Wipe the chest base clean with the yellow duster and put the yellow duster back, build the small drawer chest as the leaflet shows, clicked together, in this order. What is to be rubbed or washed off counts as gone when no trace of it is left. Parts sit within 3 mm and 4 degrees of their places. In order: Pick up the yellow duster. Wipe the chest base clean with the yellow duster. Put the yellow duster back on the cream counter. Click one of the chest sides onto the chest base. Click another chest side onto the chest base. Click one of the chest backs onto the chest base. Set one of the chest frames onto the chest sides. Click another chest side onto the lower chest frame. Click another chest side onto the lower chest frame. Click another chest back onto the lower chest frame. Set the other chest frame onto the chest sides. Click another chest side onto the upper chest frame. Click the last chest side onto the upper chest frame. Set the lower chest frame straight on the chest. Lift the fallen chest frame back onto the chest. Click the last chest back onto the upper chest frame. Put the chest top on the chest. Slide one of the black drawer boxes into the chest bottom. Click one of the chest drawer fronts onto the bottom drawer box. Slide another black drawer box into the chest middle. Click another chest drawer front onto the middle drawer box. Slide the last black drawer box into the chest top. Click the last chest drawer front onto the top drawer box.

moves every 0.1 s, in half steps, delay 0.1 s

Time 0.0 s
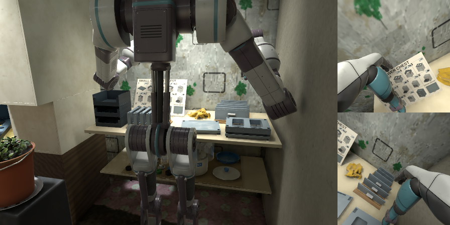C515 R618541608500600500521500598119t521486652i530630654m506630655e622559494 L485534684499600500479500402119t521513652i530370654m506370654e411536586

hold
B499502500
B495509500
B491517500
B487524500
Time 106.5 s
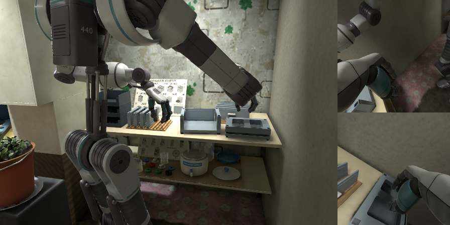C515 R613589578501600501597499475042t521527653i530589654m506589655e574537469 L488587539501600500414501551027t521466653i530419654m506418654e357525580

R505532481
R501524494
R500514500
hold
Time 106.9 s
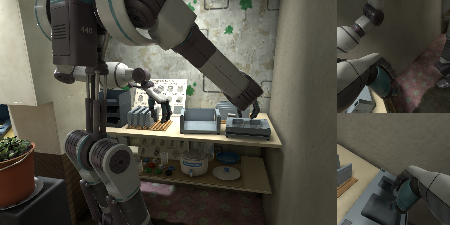C515 R614595576501600500596500474042t521527653i530589654m506589655e573539467 L488587540501600500414501551027t521466653i530419654m506418654e357525580

hold
hold
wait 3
R501500502
hold
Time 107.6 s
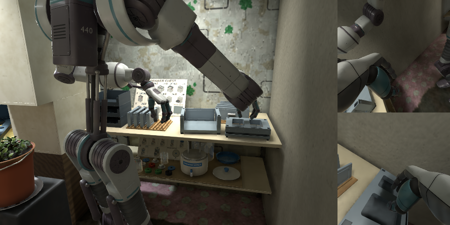C515 R614594576501600500596499474042t521527653i530589654m506589655e573539467 L488587539501600500414501551027t521466653i530419654m506418654e357525580

hold
hold
R503512500e503496500
R506526501
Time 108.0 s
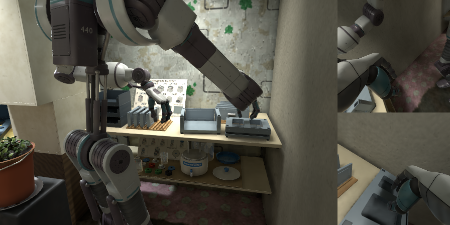C515 R614595576501600500596499474042t521527653i530589654m506589655e573539468 L488587539501600500414501551027t521466653i530419654m506418654e357525580

R507540499501498502500
R506550498
R504542499500498500500
R503526500
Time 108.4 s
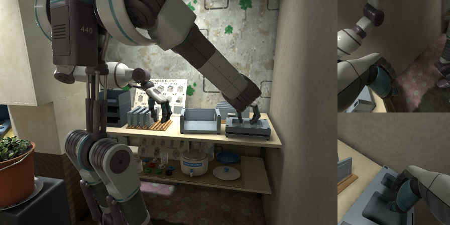C515 R615604576500600500597500475042t521527653i530589654m506589655e571541468 L488587539501600500414501551027t521466653i530419654m506418654e357525580

R500512500500500500500
hold
hold
hold
hold
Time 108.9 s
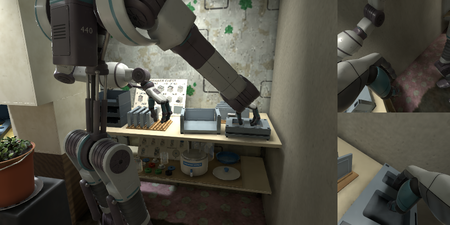C515 R615606576500600500597500475042t521527653i530589654m506589655e571541468 L488587539501600500414501551027t521466653i530419654m506418654e357525580

hold
Rt500505500i500497500m500496500
Rt500509500i500494500m500493500
Rt500512500i500491500m500490500
Rt500505500i500490500
Rt500500499i499500500m500499500
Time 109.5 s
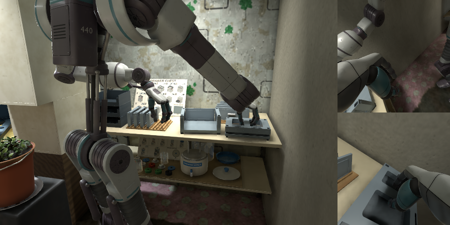C515 R616606576500600500597500475028t521534654i530582655m506583655e571541468 L488587539501600500414501551027t521466653i530419654m506418654e357525580

Rt501510497i499496498m500497498
Rt502521494i499491496m500495497
Rt503527492i500485495m500492496
Rt503525493
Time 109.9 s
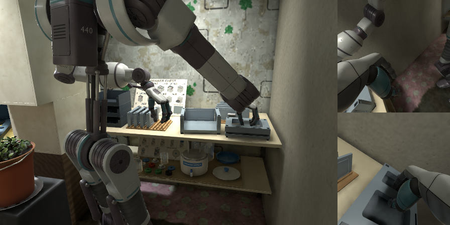C515 R615606576500600500597500475026t521535653i530582654m506582654e571541468 L488587539501600500414501551027t521466653i530419654m506418654e357525580

Rt503525492i500485496m501491497
hold
hold
R500486500m500491497
R500468500
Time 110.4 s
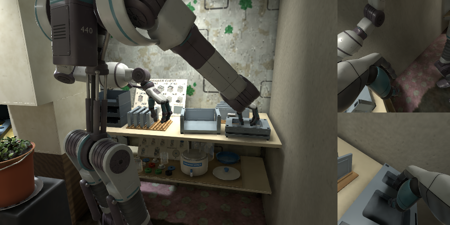C515 R615605576500600500597500475026t521536653i530582654m506583654e571541468 L488587539501600500414501551027t521466653i530419654m506418654e357525580

R501440502
R501422502e523474497
R498420501500498500500
R494432499500494500500t502523493
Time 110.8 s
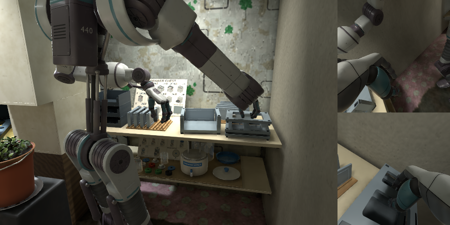C515 R616590576500600501597500475026t522536653i530582654m506583654e575537467 L488586540501600500414501551027t521466653i530419654m506418654e357525580

R488450497498482501500
R482456499498468501500
R470464498500454500500
R459474496500446500500e531490443
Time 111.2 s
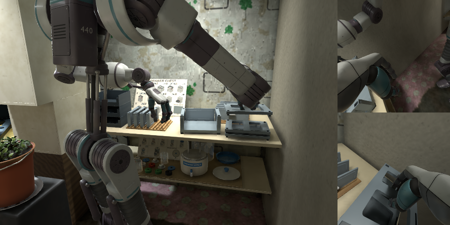C515 R611581576500600500600500497026t521536653i530582654m506583654e579535460 L488587540501600500414501551027t521466653i530419654m506418654e357525580

R452484497500442500500e530490441
R452490500501442502500e525490445
R450498501500440503500e522492447
R452500504500440503500e520490451
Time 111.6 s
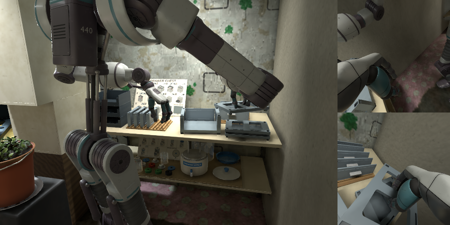C515 R601579575501600500592499538026t521536653i530582654m506583654e585533449 L488587539501600500414501551027t521466653i530419654m506418654e357525580

R454504506501440502500e520488457
R456502506501440502500
R456502506501440502500
R458502507501440502500
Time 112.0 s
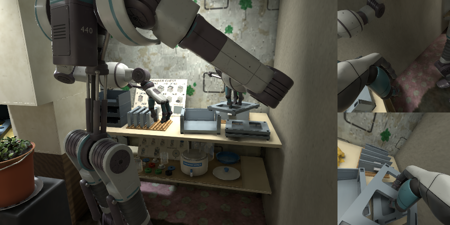C515 R592579577502600499568499574026t521536653i530582654m506583654e588530442 L488587539501600500414501551027t521466653i530419654m506418654e357525580

R460504511500440503500
R459502512500440503500
R457502513501440504500
R460502513502440503500e514474502
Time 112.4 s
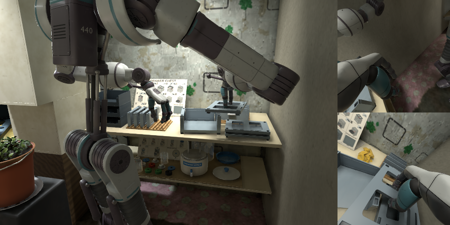C515 R583580579502600499530500595026t521536653i530582654m506583654e591527440 L488587539501600500414501551027t521466653i530419654m506418654e357525580

R461500515501440502500
R461500515501440502500
R459502516500440503500
R462502519500440503500
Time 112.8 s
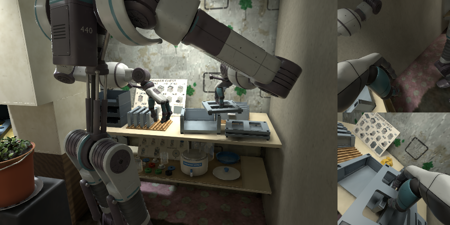C515 R575580582502600500487500599026t521536653i530582654m506583654e593522443 L488587539501600500414500551027t521466653i530419654m506418654e357525580

R462498522500440503500
R460498521500440503500
R459498522500440503500
R457500523500440503500
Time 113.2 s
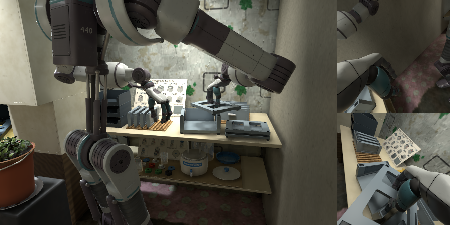C515 R566580586502600501446500584026t521536653i530582654m506583654e591520453 L488587539501600500414500551027t521466653i530419654m506418654e357525580

R458498527498440501500
R456498529498440501500
R453498531498440501500
R455500533500440500500
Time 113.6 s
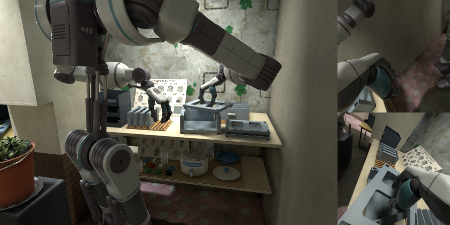C515 R557580591501600501415500553026t521536653i530582654m506583654e585520469 L488587539501600500414500551027t521466653i530419654m506418654e357525580

R456500534500444500500t501523493e457482594
R457508533497448500500e454480591
R468512527497460500500
R481520518497470500500
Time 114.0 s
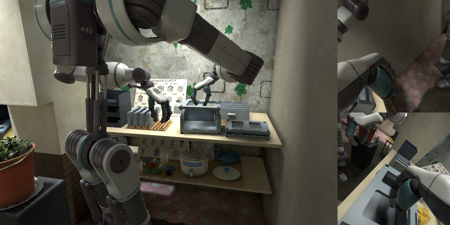C515 R549582598500600501402500519026t521536653i530582654m506583654e576518487 L488587539501600500414500551027t521466653i530419654m506418654e357525580

R492520509500484500500
R497518502
R500514497499500498500
hold
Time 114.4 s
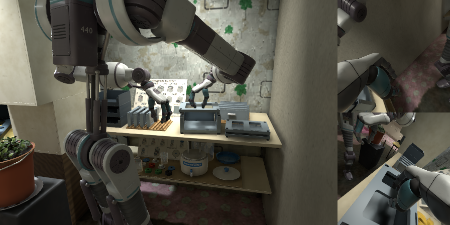C515 R548586599500600501401500512026t521536653i530582654m506583654e573518490 L488587539501600500414500551027t521466653i530419654m506418654e357525580

hold
hold
hold
hold
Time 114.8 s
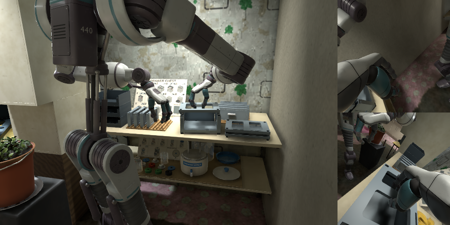C515 R548585599501600500401501512026t521536653i530582654m506583654e573518490 L488587539501600500414501551027t521466653i530419654m506418654e357525580

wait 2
R504502499
R508506497
R509506495500498503500
R508504497
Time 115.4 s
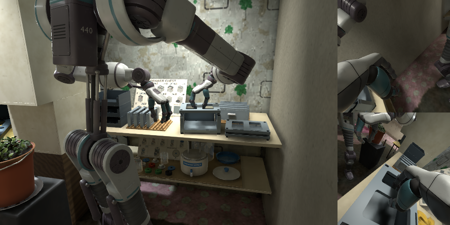C515 R549586598500600500401500511026t521536653i530582654m506583654e573518490 L488587539501600500414501551027t521466653i530419654m506418654e357525580

hold
R502500499
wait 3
R499500498
R499500498499502498500
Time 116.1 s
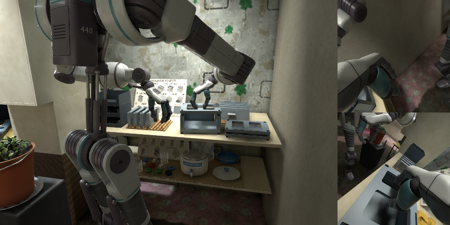C515 R550587598500600500401500511026t521536653i530582654m506583654e573519490 L488587539501600500414501551027t521466653i530419654m506418654e357525580

R499504498
R500508500
R500512500
R500510500
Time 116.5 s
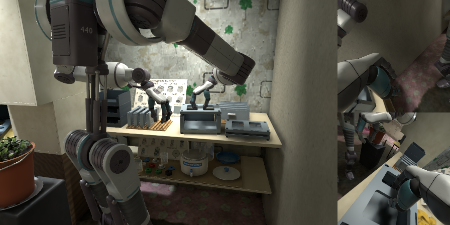C515 R550588598500600500401500512026t521536653i530582654m506583654e572519490 L488587539501600500414501551027t521466653i530419654m506418654e357525580

R500510500
R500510500
R500512500
R500510500
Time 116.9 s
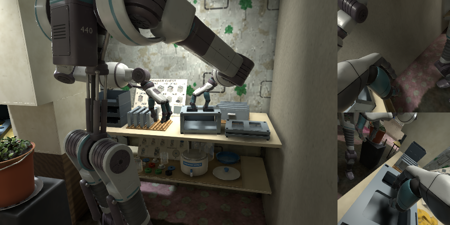C515 R550591598500600500401500512026t521536653i530582654m506583655e572520490 L488587539501600500414501551027t521466653i530419654m506418654e357525580

R500508500
hold
hold
hold
R500506500t501514496i500490497m500494498 L499492518
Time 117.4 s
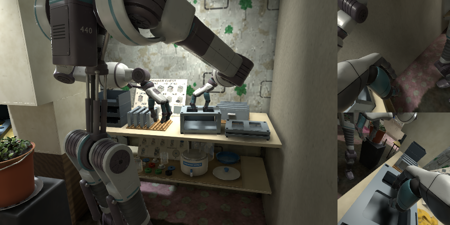C515 R550591598500600500401500512026t521536653i530582654m506583654e571520490 L488587539501600500414501551027t521466653i530419654m506418654e357525580

R500504500t500502500i500498500m500499500 L495490536502500499500
R500502500t500499500i500501500m500501500 L491490563502498499500
L485494585500494500500
Rt500500499i500501500m500501500 L479492610500490500500
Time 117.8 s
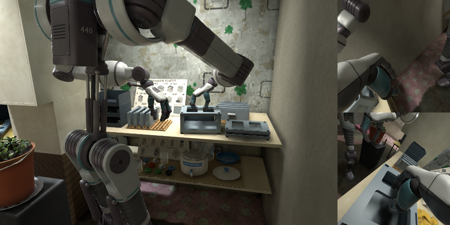C515 R550591598500600500401500512029t520534653i530583654m506584655e572520490 L487585549501600501414501551027t521466653i530419654m506418654e353519581

R500500500i500501500m500501500 L474492624500488500500
R500486500t500497500i500504500m500504500 L472492630500486500500
R500470500t500497500 L472492630500484500500
R499456498t500497500i500502500m500502500e516480495 L472492628501484502500
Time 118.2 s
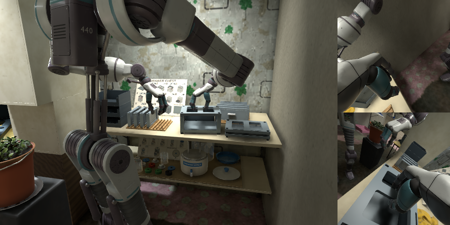C515 R550589598500600500401500512033t520532653i530586654m506586655e573519490 L481583575501600500409501542027t521466653i530419654m506418654e347510582

R494452492500504500500t501498500e523482484 L471494629501484502500
R481460472500514500500e534496456 L471496629500484500500
R464472450498524501500t501499501e544514426 L472496628500486500500
R450482425498536501500e553524396 L474496614501488502500
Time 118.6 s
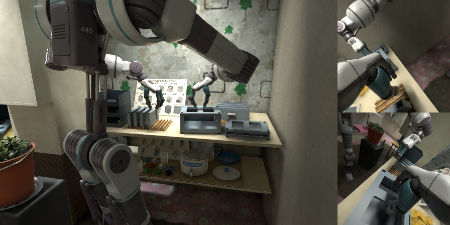C515 R547580594501600500402501518037t521530653i530587654m506588655e579518481 L475582602501600500405501532027t521466653i530419654m506418654e345506583

R440486410501546502500 L478498598501490502500
R442496399501556502500 L483500576503492500500
R445510396501560502500 L489506554
R454530399501562502500 L493514531501498502500
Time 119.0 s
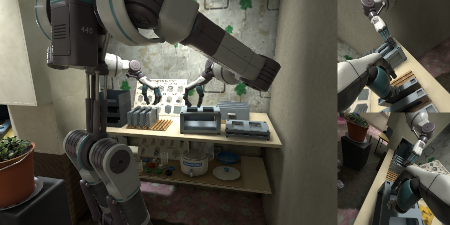C515 R535578576502600499414502551038t521529653i530587654m506588655e589523454 L471582621501600500403501526027t521466653i530419654m506418654e347507584

R466542405502562503500 L497518512501498502500
R480552409502562503500 L501516502
R488560413501562502500
R495562415501562502500
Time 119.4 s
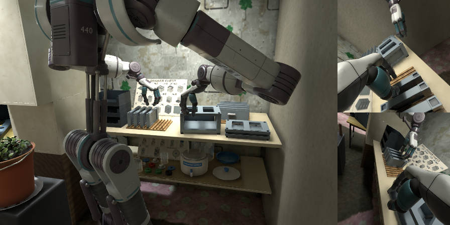C515 R529587556501600500446500584038t521529653i530587654m506588655e590530429 L470585624501600500403500525027t521466653i530419654m506418654e348508584

R498564413500564500500
R498562406502564499500
R497558398500562497500
R491548391500558497500
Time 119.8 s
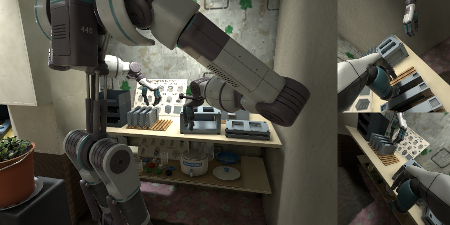C515 R528600537500600500489500599038t521529653i530587654m506588655e581540405 L470584624501600501403500525027t521466653i530419654m506418654e348508584

R484536388500554497500
R482524402500544497500
R484514424498532497500e468508439
R488506451498520497500
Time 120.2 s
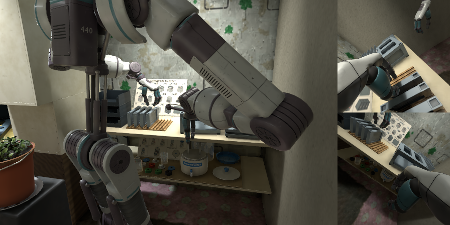C515 R525606516500600501524499597038t521529653i530587654m506588655e572544386 L470584624501600501403500525027t521466653i530419654m506418654e348508584

R491504472499512498500
R495504484
R498502494499502498500
hold
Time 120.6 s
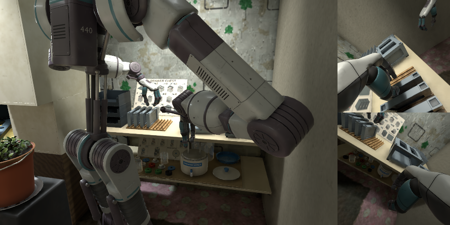C515 R523606510500600501531499595038t521529653i530587654m506588655e570545382 L470585624500600501403500525027t521466653i530419654m506418654e348508584

R500502500
hold
hold
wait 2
R500498497 L499504498
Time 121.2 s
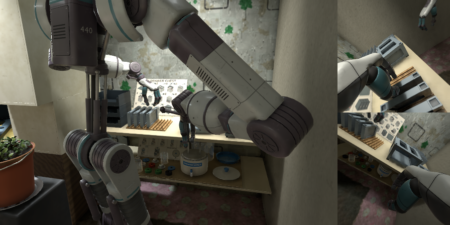C515 R523607510501600500532499595038t521529653i530587654m506588655e570545383 L470584624500600501403500525027t521466653i530419654m506418654e348508584

R500496497 L497506500
hold
hold
hold
L504512499
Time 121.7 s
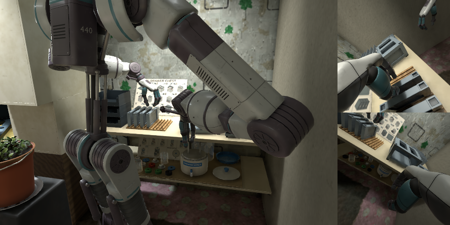C515 R523606510501600500532499595038t521529653i530587654m506588655e570545382 L470585624500600501403500525027t521466653i530419654m506418654e348508584

L507524499498500501500
L507538499
L504540502
L503536500e510510503
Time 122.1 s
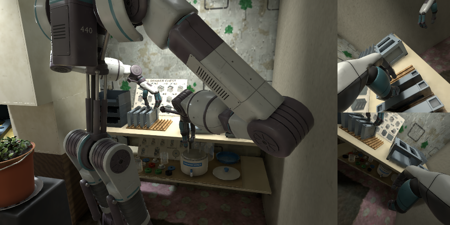C515 R523606510501600500532500595038t521529653i530587654m506588655e570545382 L471592624500600500403500525027t521466653i530419654m506418654e351512584

L500526500
hold
L500502500
hold
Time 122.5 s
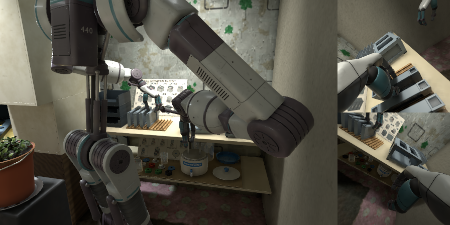C515 R523606510501600500532499595038t521529653i530587654m506588655e570545382 L471595624500600500403500525027t521466653i530419654m506418654e351512584

hold
Lt500499500m500502500
Lt500496500i500503500m500505500
hold
Lt500496500m500505500
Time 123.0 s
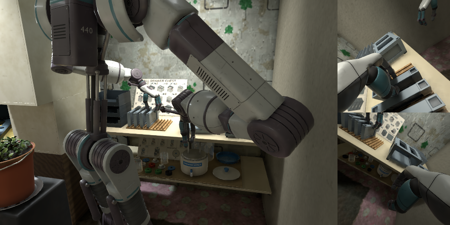C515 R523606510501600500532499595038t521529653i530587654m506588655e570545382 L471595624500600500403500525021t521463653i530421654m506422655e351512584

Lt500496500i500503500m500505500
Lt500501500i500503501m499500500
hold
Li500504500m500499499
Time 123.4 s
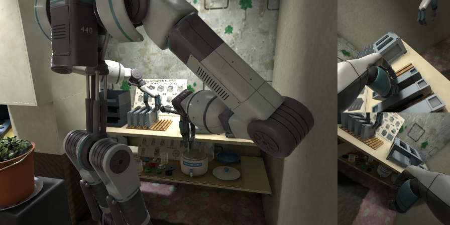C515 R523606510501600500532499595038t521529653i530587654m506588655e570545382 L471595624500600500403500525020t521463653i530423655m505423655e351512584

Lt501495499i500503499m500503499
Lt501485496i500507497m501506498
Lt502477493i500512495m501508497
Lt502476492i500514495m501508497
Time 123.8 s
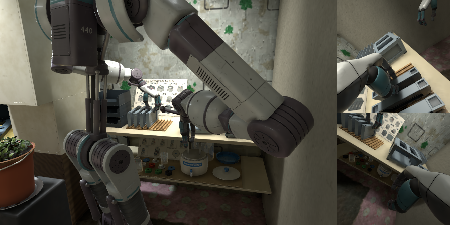C515 R523606510501600500532499595038t521529653i530587654m506588655e570545382 L471595624500600500403500525016t521461653i530425654m506424654e351512584

Lt502477493m500508497
hold
hold
L500486500
L502468499
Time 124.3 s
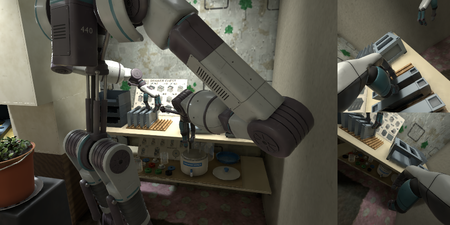C515 R523606510501600500532499595038t521529653i530587654m506588655e570545382 L471595624500600500403500525015t521460653i530425654m506424654e351512584

L507442499
L518426494
L545412486498498501500
L571410478
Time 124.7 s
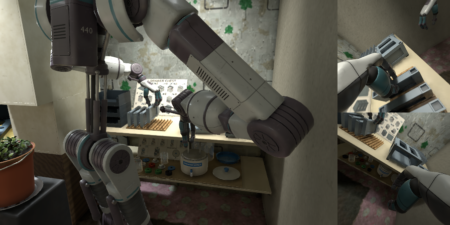C515 R523606510501600500532499595038t521529653i530587654m506588655e570545382 L474582623500600500403500524015t522460653i530425654m506424654e351508586

L593416473500498500500
L604424470500496500500e567504531
L609436468e580508531
L614444467500496500500e589512530
